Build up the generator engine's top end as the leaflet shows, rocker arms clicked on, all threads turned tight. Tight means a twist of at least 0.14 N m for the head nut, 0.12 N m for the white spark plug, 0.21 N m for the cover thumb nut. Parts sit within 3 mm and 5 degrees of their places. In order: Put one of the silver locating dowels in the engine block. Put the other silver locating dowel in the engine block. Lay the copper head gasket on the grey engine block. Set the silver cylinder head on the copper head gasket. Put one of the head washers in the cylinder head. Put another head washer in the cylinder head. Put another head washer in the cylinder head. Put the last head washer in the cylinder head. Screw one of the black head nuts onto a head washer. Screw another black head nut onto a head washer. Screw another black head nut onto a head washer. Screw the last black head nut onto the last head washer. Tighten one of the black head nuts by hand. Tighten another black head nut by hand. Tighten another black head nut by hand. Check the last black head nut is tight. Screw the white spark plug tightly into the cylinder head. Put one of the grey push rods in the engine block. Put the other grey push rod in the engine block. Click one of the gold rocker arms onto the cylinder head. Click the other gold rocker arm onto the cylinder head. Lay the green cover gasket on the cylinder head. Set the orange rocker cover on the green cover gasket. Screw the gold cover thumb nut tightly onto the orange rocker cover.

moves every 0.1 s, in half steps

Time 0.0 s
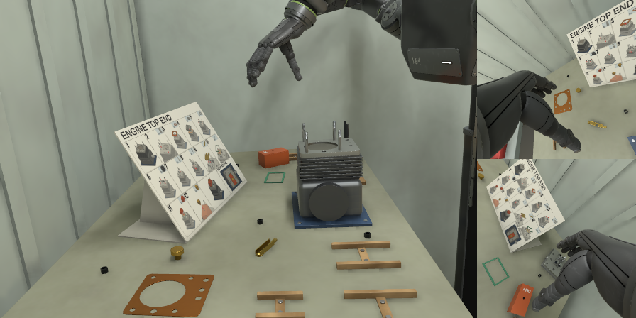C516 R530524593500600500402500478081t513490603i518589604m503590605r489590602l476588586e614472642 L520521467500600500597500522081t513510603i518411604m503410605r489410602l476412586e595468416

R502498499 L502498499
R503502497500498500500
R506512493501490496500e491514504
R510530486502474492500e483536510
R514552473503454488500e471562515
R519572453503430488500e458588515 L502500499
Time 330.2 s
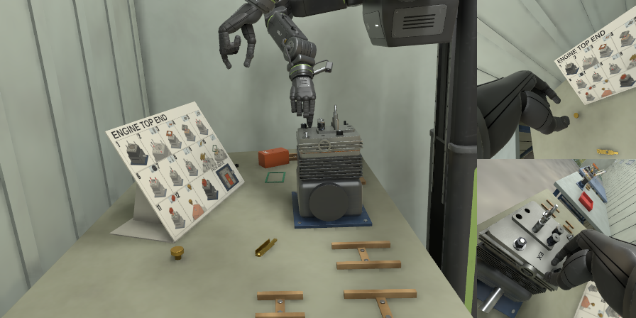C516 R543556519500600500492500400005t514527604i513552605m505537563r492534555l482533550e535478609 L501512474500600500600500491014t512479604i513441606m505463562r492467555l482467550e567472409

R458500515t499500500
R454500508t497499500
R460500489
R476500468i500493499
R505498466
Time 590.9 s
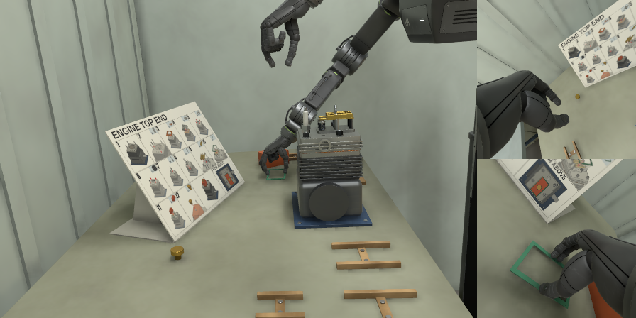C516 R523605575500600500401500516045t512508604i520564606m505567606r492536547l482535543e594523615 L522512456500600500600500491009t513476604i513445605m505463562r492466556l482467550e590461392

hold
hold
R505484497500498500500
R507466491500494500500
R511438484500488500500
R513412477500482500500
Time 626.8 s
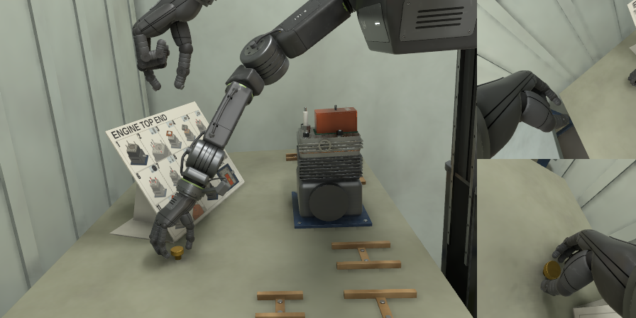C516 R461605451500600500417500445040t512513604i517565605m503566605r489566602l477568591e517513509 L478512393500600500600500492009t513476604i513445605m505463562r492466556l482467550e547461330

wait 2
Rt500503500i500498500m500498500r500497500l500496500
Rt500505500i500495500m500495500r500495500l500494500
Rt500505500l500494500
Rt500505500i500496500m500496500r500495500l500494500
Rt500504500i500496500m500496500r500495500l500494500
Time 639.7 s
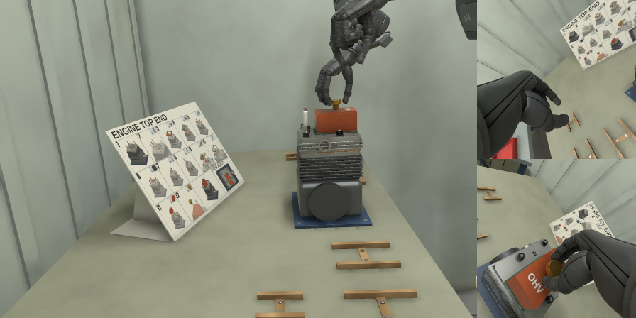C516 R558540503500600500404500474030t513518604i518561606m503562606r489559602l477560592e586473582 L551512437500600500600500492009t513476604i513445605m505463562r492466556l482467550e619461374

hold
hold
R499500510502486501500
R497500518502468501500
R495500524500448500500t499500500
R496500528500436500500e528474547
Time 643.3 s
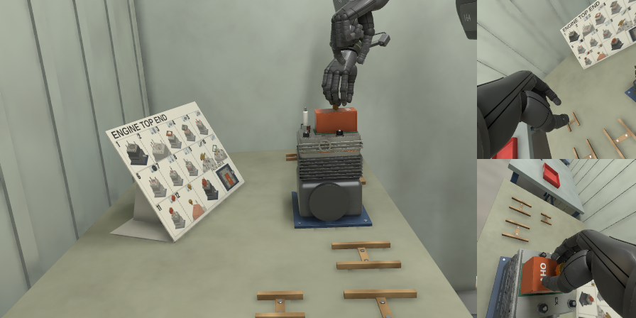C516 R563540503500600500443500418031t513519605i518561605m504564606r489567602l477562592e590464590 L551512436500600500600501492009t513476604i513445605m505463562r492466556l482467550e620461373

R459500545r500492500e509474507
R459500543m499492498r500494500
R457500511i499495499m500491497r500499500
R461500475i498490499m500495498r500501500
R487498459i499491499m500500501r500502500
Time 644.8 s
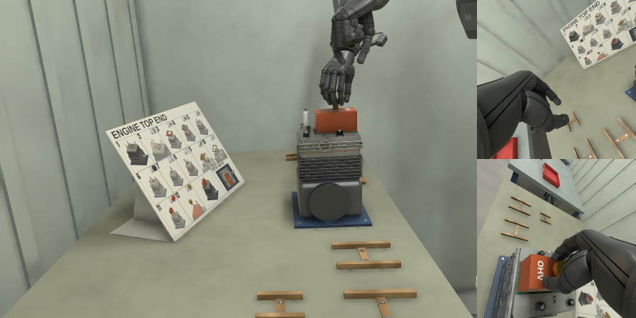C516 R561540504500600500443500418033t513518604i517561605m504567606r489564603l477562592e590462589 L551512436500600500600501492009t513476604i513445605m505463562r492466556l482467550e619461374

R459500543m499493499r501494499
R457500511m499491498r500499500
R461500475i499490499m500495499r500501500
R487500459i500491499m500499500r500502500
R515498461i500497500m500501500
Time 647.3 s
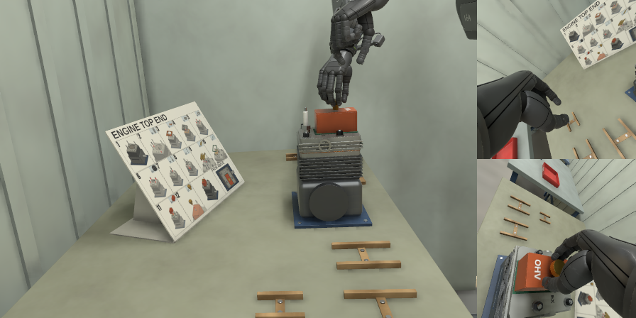C516 R560540505500600500444500417033t513518604i518562605m504566606r489557601l477562592e591462590 L551512436500600500600500492009t513476604i513445605m505463562r492466556l482467550e619461374

R465500538i500499500m499486497r501493498
R462500502i500493500m500487497r500505502
R467500468i499489500m501496499r499510503e472494451
R491498458i500491499m501506501r499510503e476502460
R517500461i500498500m500508502e486506477
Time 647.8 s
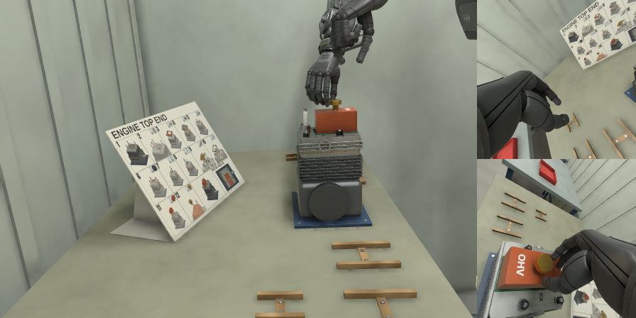C516 R554540505500600500443500418026t513518604i518559605m503554604r489559602l477562592e589460586 L551512437500600500600500492009t513476604i513445605m505463562r492466556l482467550e619461374

R534500466i500501500m500507502
R545498471t502502500i500503500
R561498490t505505500i500502500
R564498509t505508500
R536500527t502504500
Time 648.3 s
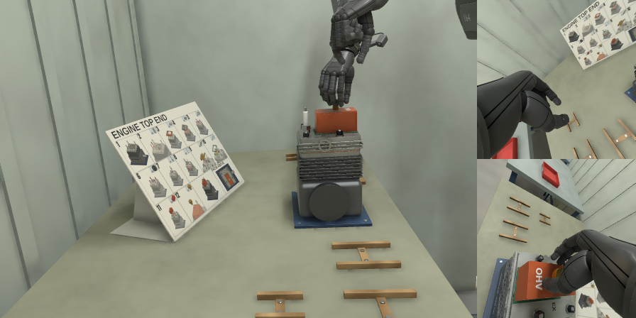C516 R562540501500600500443500418030t513518605i518561605m503560605r489561602l477562592e589463586 L551512437500600500600501492009t513476604i513445605m505463562r492466556l482467550e620461374

R501500534t500501500
R473500536t499499500
R460500541r500493499
R458500546m499496499r501492499e509474507
R460500539m499492498
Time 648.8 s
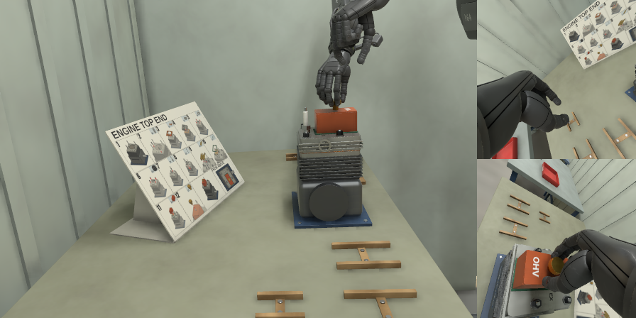C516 R559540506500600500443500418036t513518605i519566606m504567607r489561602l477562592e591461590 L551512436500600500600501492009t513476604i513445605m505463562r492466556l482467550e619461374

R458500503i499494499m500491498r500499500
R465500469i498489499m500496499r500501500
R491498458i499491499m500501500
R519498462i500498500
R534498466i500501500r500501500
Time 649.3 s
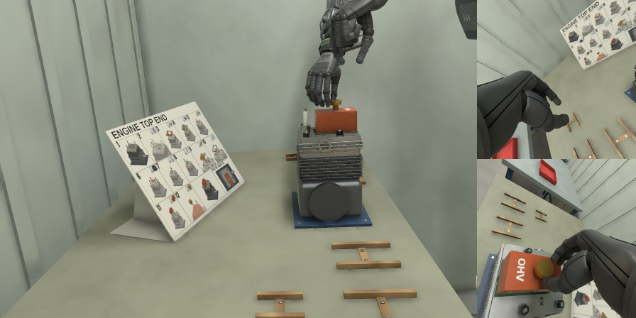C516 R554541503500600500443500418030t510516605i517558605m503560605r490560602l477562592e588460585 L551512437500600500600500492009t513476604i513445605m505463562r492466556l482467550e619461374

R545498471
R561498490t505505500
R564498509t506507499i500501500e515510529
R537500525t502503499
R502500532
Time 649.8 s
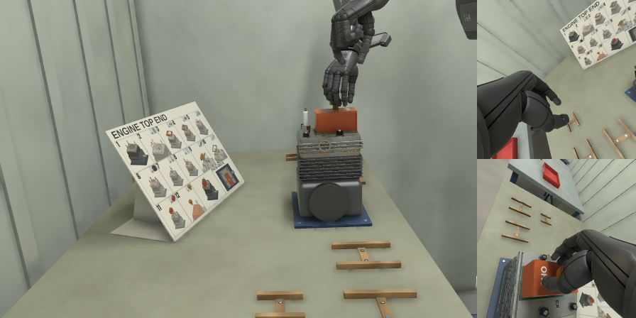C516 R564540502500600500443500418029t514519604i517561605m503561605r490565603l477562592e589463588 L551512437500600500600500492009t513476604i513445605m505463562r492466556l482467550e620461374

R473500536t499499500
R460500541r500493499
R458500546r499492499
R460500539m499492499
R458500503i499494500m500491499r500499500
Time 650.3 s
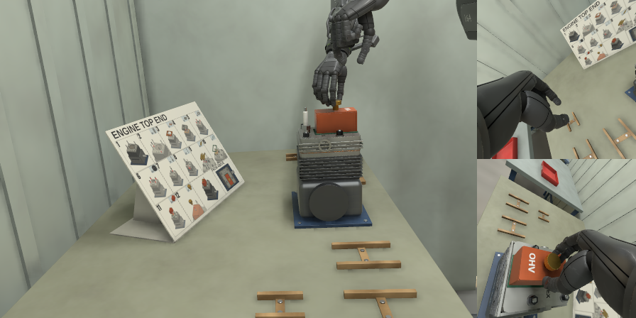C516 R558540508500600500443500418035t513518604i519569606m503563605r489560602l477562592e591459590 L551512436500600500600500492009t513476604i513445605m505463562r492466556l482467550e619461374

R465500469i499489499m500496499r500501500
R491498458i499491499m501500500e477500463
R519498462i500498499m500502500e486506477
R534498466i500501500r500501500
R545498471
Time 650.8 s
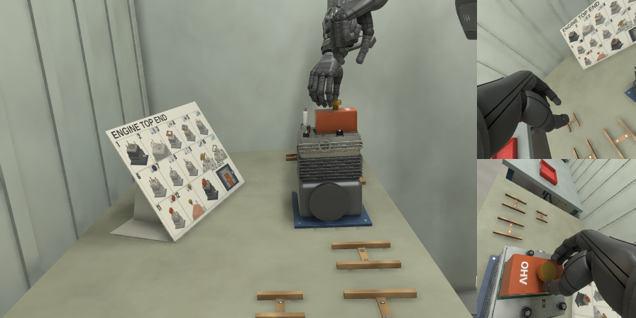C516 R555541503500600500443500418032t509515604i517558605m504560605r489561602l477562592e588460584 L551512437500600500600500492009t513476604i513445605m505463562r492466556l482467550e619461374

R561498490t505505500
R564498509t505507500i500501500
R537498525t502503500
R500498531t500501500
R473500536t499499500r501496500
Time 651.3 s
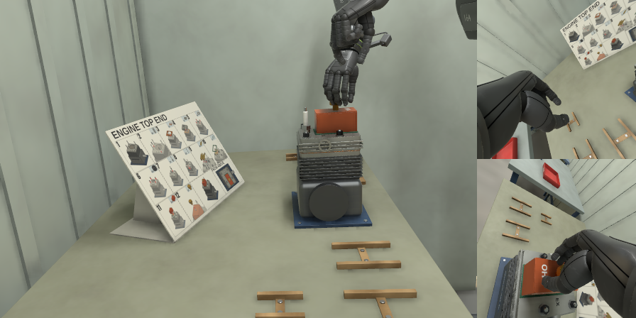C516 R564540503500600500443500418029t514519604i517560605m503561605r489567603l477562592e590462588 L551512436500600500600500492009t513476604i513445605m505463562r492466556l482467550e620461373

R460500541r500493499
R458500546r500492499
R464500546m499492499
R475500537i499494500m500491499r500500501
R489500524i499489499m500496499r500502500
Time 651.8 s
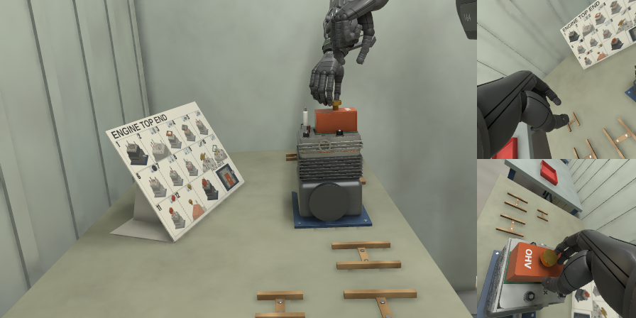C516 R556540509500600500443500418034t513518604i518569606m503560605r489559602l477562592e592459590 L551512437500600500600500492009t513476604i513445605m505463562r492466556l482467550e619461374

R499500512i499488499m501500500
Ri500490499m500502500r500501500
Ri500492499
hold
hold
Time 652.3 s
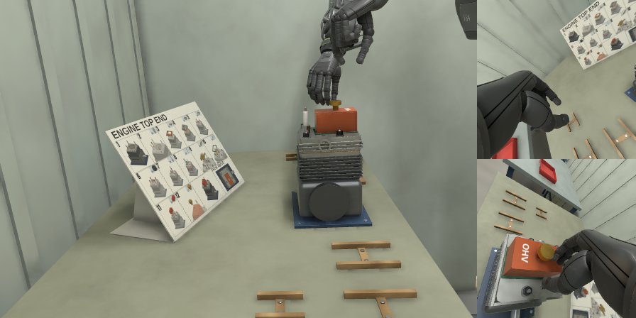C516 R556541511500600500443500418029t513518604i517559605m503560605r489561602l477562592e592459591 L551512437500600500600500492009t513476604i513445605m505463562r492466556l482467550e620461374

hold
Ri501497499
R502498499t500497500i501500500m500503500r500503500l500503500
R497498489i501502500
R493498479500492500500i501502500l500503500e487502480
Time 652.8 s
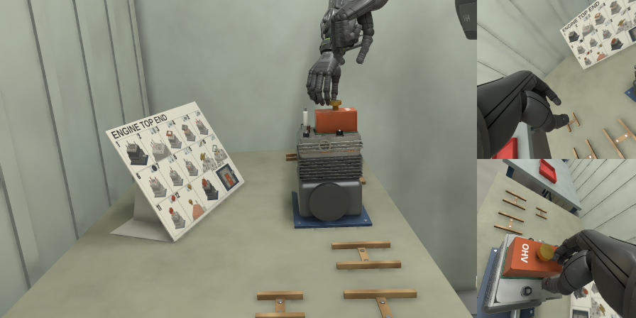C516 R555541510500600500443500418032t513516604i517559605m503563605r489563602l477564592e592459590 L551512437500600500600500492009t513476604i513445605m505463562r492466556l482467550e620461374

R496498478500478500500i501503500e487504480
R502500480500462500500i502504500e491512489
R509500484499446502500i501503500e494524498
R514500487499436502500i501502500
R515498490499430502500
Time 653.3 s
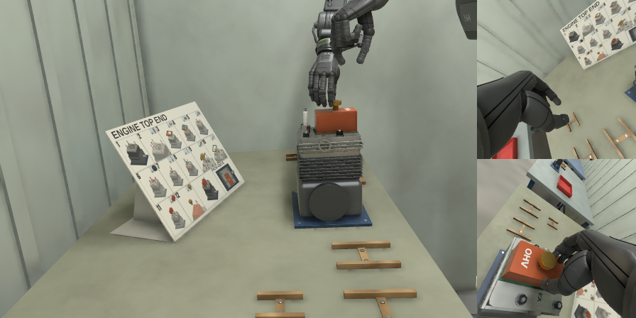C516 R555541506500600501465501406036t513515604i519564605m503563605r489564602l477566592e590461588 L551512437500600500600500492009t513476604i513445605m505463562r492466556l482467550e620461374

R519498491498428501500
R519498491498434499500i499499500
R517498492496444499500
R512498495498464499500
R507498498
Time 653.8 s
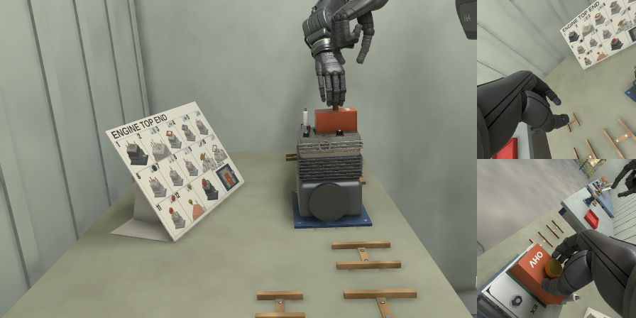C516 R558541505500600500506500400036t513515604i518564605m503564605r489564602l477566592e589472588 L551512437500600500600500492009t513476604i513445605m505463562r492466556l482467550e620461374

hold
hold
hold
R502500501
R502500499
hold
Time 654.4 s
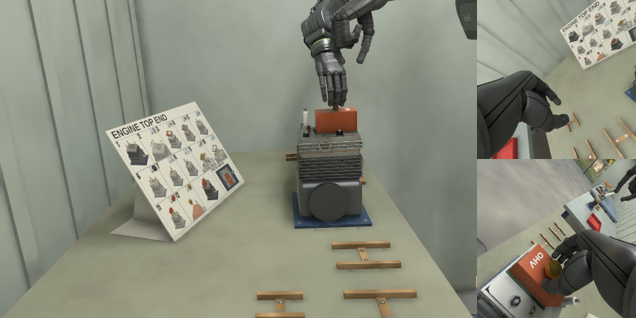C516 R558541504500600500509500400036t513515604i518564605m503564605r489564602l477566592e589473588 L551512437500600500600500492009t513476604i513445605m505463562r492466556l482467550e619461374

R502500499
hold
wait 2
Rt500505500i500496500m500495500r500495500l500494500
hold
Ri500496500m500495500r500495500l500495500
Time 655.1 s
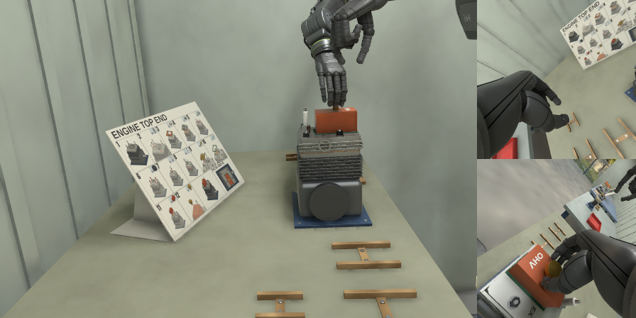C516 R558541504500600500509500400030t513518604i518561605m503560605r489561602l477561592e589473588 L551512437500600500600500492009t513476604i513445605m505463562r492466556l482467550e619461374

Rt500504500i500496500m500495500r500495500l500495500
Rt500504500i500496500m500495500r500495500l500495500
Ri500496500m501500500r500495500l500495500
Rt500499500i500496500m500501500r500494500l500495500
Rt500501500i499500500m500499500r500496500
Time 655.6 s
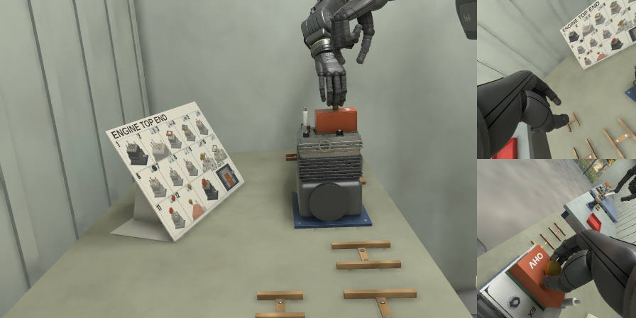C516 R558541504500600500509500400025t513520605i518556605m504558606r489552602l476553592e589473588 L551512437500600500600500492009t513476604i513445605m505463562r492466556l482467550e619461374

Rt501517495i499493498m500494498l500499500
Rt503530489i499487496m500490497
Rt503531488i500485495
Rt503530487i500484494m500489496l500499500
Rt503533484i499481493m501488495
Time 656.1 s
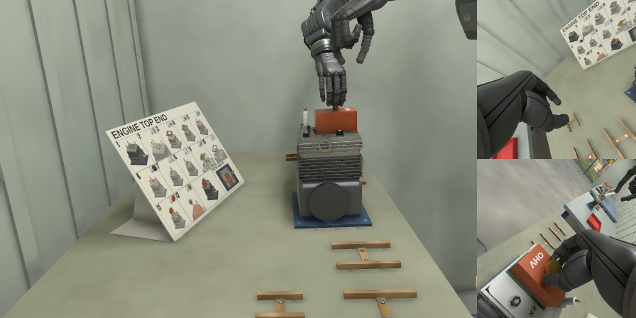C516 R558541504500600500509500400020t513524604i518556605m502557606r489551602l476553592e589473588 L551512437500600500600500492009t513476604i513445605m505463562r492466556l482467550e619461374

Rt503531485i499482493
Rt503532485m501487495
Rt504535482i499479492m501486495
Rt504538479i498478491m501485494
R502498499500508500500
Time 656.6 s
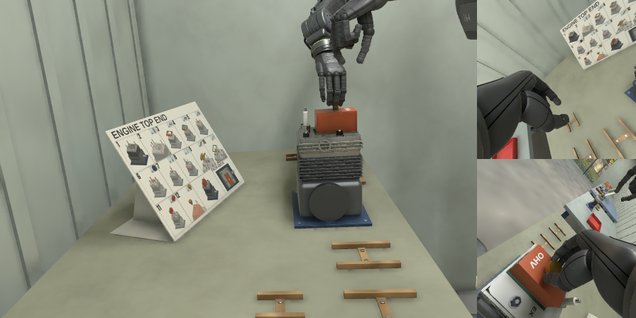C516 R559541504500600500509500400019t514525604i514556605m502557605r489551602l476552592e589473588 L551512437500600500600501492009t513476604i513445605m505463562r492466556l482467550e619461374

R501498498500520500500e501482502
R498498499500534500500
R498498499500542500500
R500498500499546502500t500537479i504476490e501446496
R500498500499546502500
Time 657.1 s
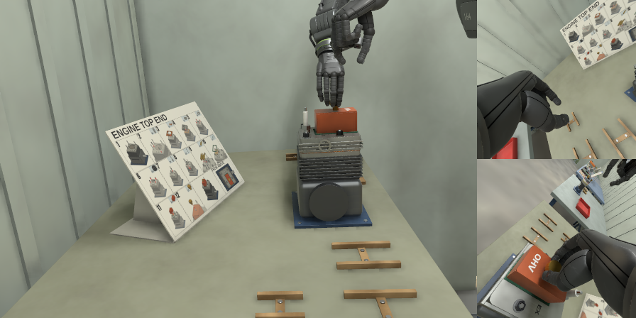C516 R558541504500600500485500401017t516525604i519554605m502556605r489551602l476552592e589467588 L551512437500600500600500492009t513476604i513445605m505463562r492466556l482467550e619460374

R502498501500546500500e500458492
R500498500500546500500t499536480i495484494
R498498499498546499500i493487495m502483493
R496498499498546499500
R494498500500546500500i496485493
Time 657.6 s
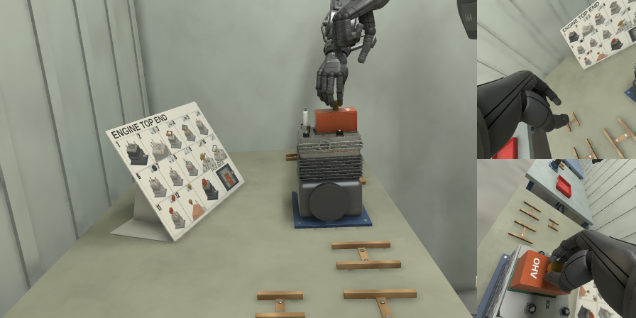C516 R559541504500600500456500410016t512526603i519551604m502558606r489551602l476552592e589462587 L551512437499600500600501492009t513476604i513445605m505463562r492466556l482467550e619461374

R493498502500546500500
R493498502499548502500
R493498504499548502500
R493498504499548502500
R492498506499548502500e497524497
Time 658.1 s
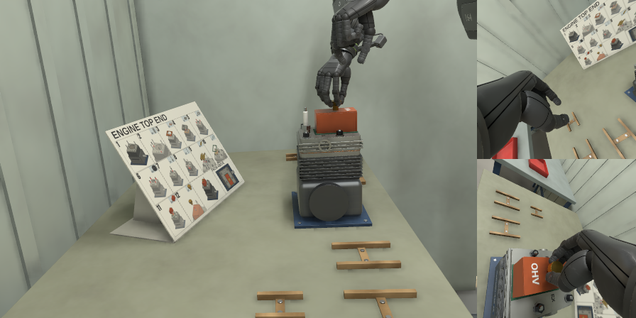C516 R559541503500600500430500428016t511526603i519551604m502559606r489551602l476552592e590468589 L551512437499600500600501492009t513476604i513445605m505463562r492466556l482467550e619461374

R492498506499540502500
Rt505535481m502481492r501493497
R492496508500514500500
hold
Rr500497499
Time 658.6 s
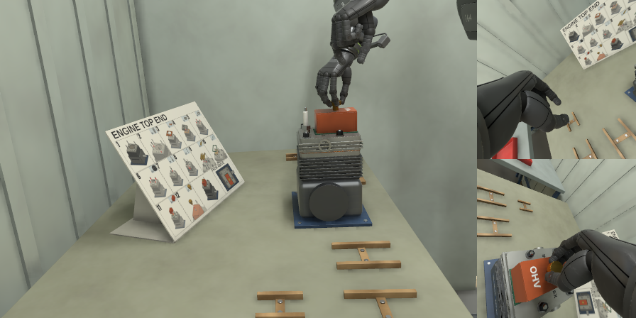C516 R559541503500600499421500439016t513526604i519551604m503558606r490549601l476552592e589471588 L551512437499600500600501492009t513476604i513445605m505463562r492466556l482467550e619461374

hold
hold
R493498509502514501500
R493498509502526501500
R493498509500534500500
R493498509499538502500
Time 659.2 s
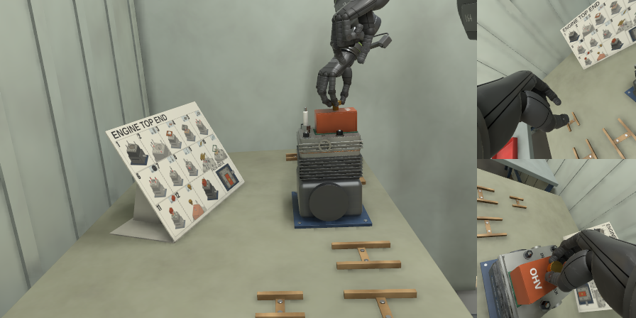C516 R559541503501600500414500449016t512526604i519551604m503558606r489549601l476552592e588472587 L551512436499600500600501492009t513476604i513445605m505463562r492466556l482467550e619461374

R495498509499540502500
R495498511502538501500
R495498511502528501500
Ri498484493m501480491r501499500
hold
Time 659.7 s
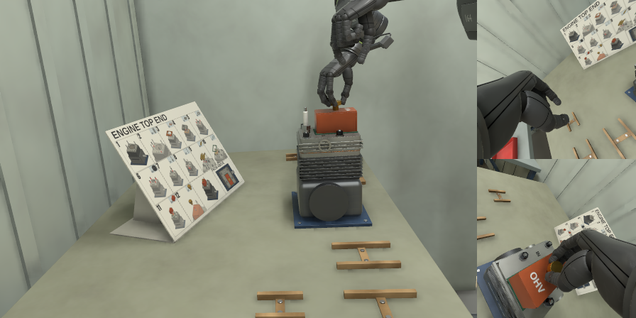C516 R559541503500600500406500465016t512526603i520551604m502558606r489549602l476552592e587475584 L551512436500600500600501492009t513476604i513445605m505463562r492466556l482467550e619461374

hold
R497498512500504500500
hold
hold
R501500504500500500500
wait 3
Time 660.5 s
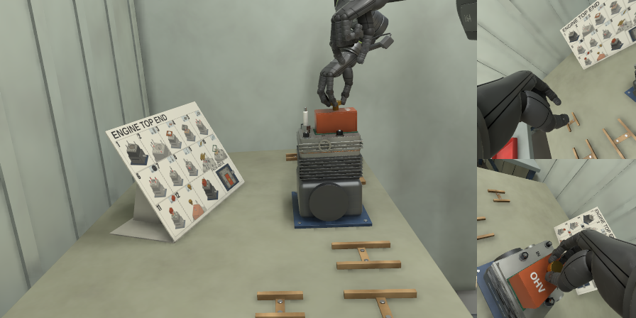C516 R559541502500600500406500466016t512526603i520551604m502558606r490550602l476552592e587475584 L551512437500600500600500492009t513476604i513445605m505463562r492466556l482467550e619461374

R501498502500500500500
Rt505535481i497484493m503479490r500497499
hold
hold
Rm499480491r501499499
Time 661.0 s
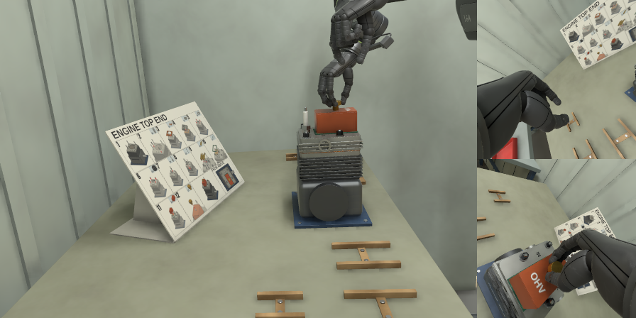C516 R559541502500600500406500465016t512526603i519551604m506558606r489550602l476552592e587475584 L551512437500600500600500492009t513476604i513445605m505463562r492466556l482467550e619461374

hold
R503498503500500500500t506535481m498481491r501498499
Ri498485494m499480491r501495498
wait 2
Rt503523490i499490496m500486494r501497499
Rt493497501i500499499m500497499r501499500
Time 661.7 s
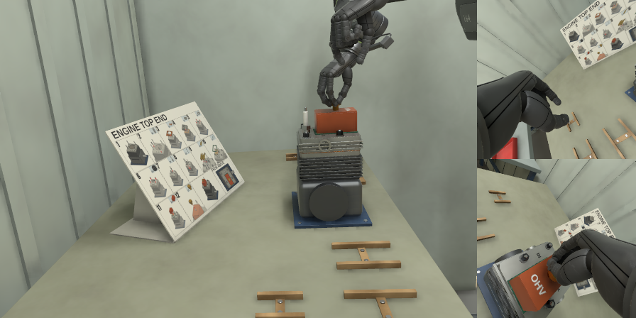C516 R558541502500600500406500465000t521544597i518549604m504556605r489549601l476552592e586475583 L550512436500600500600500492009t513476604i513445605m505463562r492466556l482467550e619461374

Rt491482507i501503501m500503501r500502500l500501500
Rt490481506i501503501m500504501r500503500l500502500
Rt490481505i500503500m501504500r500503500l500503500
Rt491481505i500503500m501504500r500502500l500503500
Rt491478503i500508500m500507499r500508500l500509500
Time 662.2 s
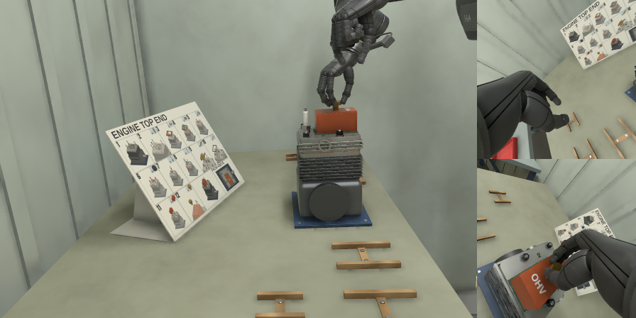C516 R559540502500600500406500465014t517530602i518553604m504561606r489554602l476554592e587475584 L551512436499600500600501492009t513476604i513445605m505463562r492466556l482467550e619461374

R501502504t495482501i500510501m499507499r500509500l500511500
Rt499490501i499510501m499504500r501509500
Rt501498501i499506501m499500500
Rt502503501i499501500m499497500
Ri500499500m500496500
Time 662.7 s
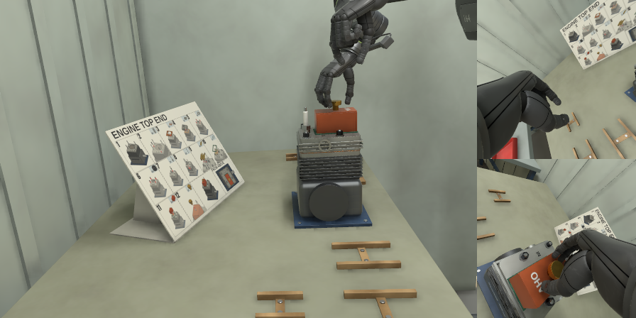C516 R559541502500600500406500465040t512513604i518565605m503566605r490564602l476566592e587475584 L551512437500600500600500492009t513476604i513445605m505463562r492466556l482467550e619461374

Rl501500500
Rm500499500
hold
hold
R500498506500492500500
R501496513500478500500
